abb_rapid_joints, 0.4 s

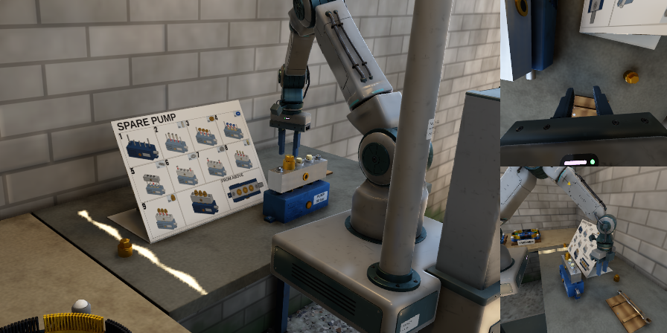R joints 1 38 -25 99 21 47 30, 558 -177 118, 0 -1 -100, 91 41 0, 33. Torso joints 577. Base. Camera -537 845 587, 74 -59 -33, -61 -79 4
MoveAbsJ [0.8,38.5,-25.5,99.3,20.8,46.7,30.2], vmax, fine, tool0;
g_MoveTo 33.1;
Set_torso [577.5];
Set_base [0.0,0.0,0.0];

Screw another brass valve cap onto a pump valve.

MoveAbsJ [7.9,44.7,-13.2,88.3,11.9,48.0,-3.8], vmax, fine, tool0;
